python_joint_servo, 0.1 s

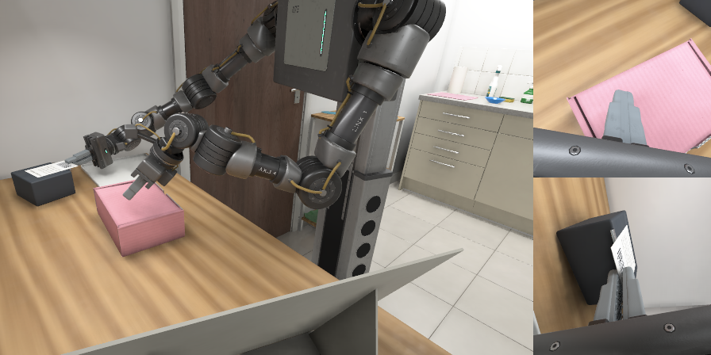R joints 40 29 -47 36 -10 34 -50, 743 -335 78, 84 52 -17, 14 9 99, 4. L joints 17 -5 -14 99 -28 -74 18, 594 48 127, 59 -30 -75, -46 -89 -1, 0. Torso joints 840. Base. Camera 611 764 468, -42 -82 -40, -90 43 6
right.servo_j([0.697, 0.504, -0.817, 0.631, -0.178, 0.589, -0.878])
right.gripper.move(0.004)
left.servo_j([0.296, -0.089, -0.250, 1.734, -0.493, -1.298, 0.306])
left.gripper.move(0.000)
torso.move(0.840)
base.move(0.000, 0.000, 0.000)

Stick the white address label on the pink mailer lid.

right.servo_j([0.704, 0.496, -0.822, 0.610, -0.178, 0.599, -0.879])
right.gripper.move(0.000)
left.servo_j([0.299, -0.088, -0.252, 1.728, -0.491, -1.294, 0.306])
